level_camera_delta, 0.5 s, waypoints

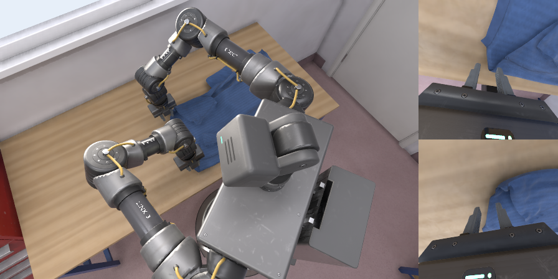R -213 967 556, 6 100 3, 84 -6 54, 34. L -86 965 312, 8 100 -3, 84 -6 54, 35. Base. Camera 1021, -2 91 41, 100 2 0

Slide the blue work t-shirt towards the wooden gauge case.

R511539500500501500499 L505541501501501498500 B500500500
